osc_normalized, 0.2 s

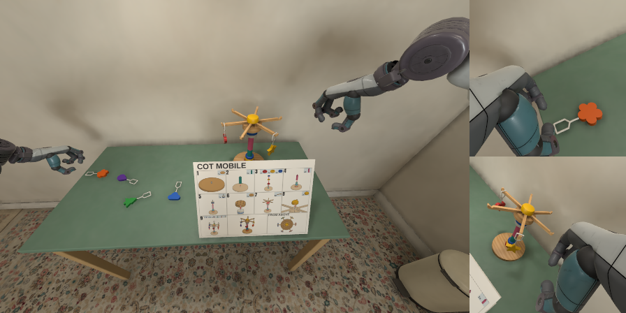R 662 -328 365, 0 0 -100, 92 39 0, 17, tips 24 32 133, 26 84 135, 9 54 93. L 799 764 64, 2 -23 -97, -100 7 -3, 15, tips 24 -33 133, 26 -83 135, 9 -55 93. Base. Head -2 43. Camera 228 -3 643, 73 -3 -69, -4 -100 0

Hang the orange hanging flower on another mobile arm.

[0.000, 0.000, 0.000, 0.000, 0.000, 0.000, 0.72, 0.000, 0.000, 0.000, 0.000, 0.000, 0.000, 0.000, 0.000, 0.000, 0.010, 0.067, -0.040, -0.005, 0.001, 0.022, 0.74, 0.000, 0.000, 0.000, 0.000, 0.000, 0.000, 0.000, 0.000, 0.000, 0.000, 0.000, 0.000, 0.000, 0.000]
